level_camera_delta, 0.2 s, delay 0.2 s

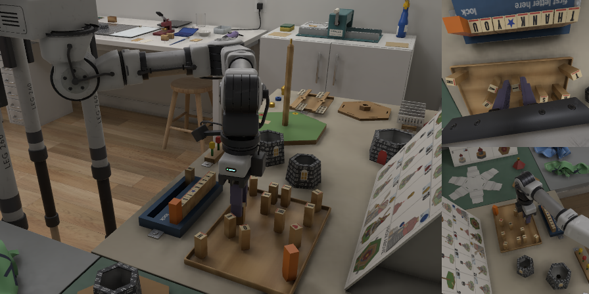R 35 450 677, 0 100 0, 30 0 95, 22. Camera 495, 0 43 90, 100 0 0

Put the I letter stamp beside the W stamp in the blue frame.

R498496503500497500478
